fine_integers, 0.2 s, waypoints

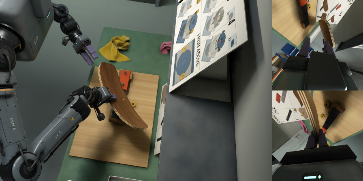R 351 -52 246, 42 52 -74, -68 -36 -64, 13. L 210 168 232, 70 -61 -37, 45 -3 89, 50. Base. Camera 516 -752 1349, -5 57 -82, 99 15 5
35059,-5221,24638,-21294,11401,-1670,1336,20996,16768,23210,16652,10593,3834,5017,0,0,0

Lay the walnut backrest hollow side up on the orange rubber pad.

35416,-4409,23498,-20699,9084,-2569,0,20982,16769,23214,16652,10594,3840,5017,-7,-2,1
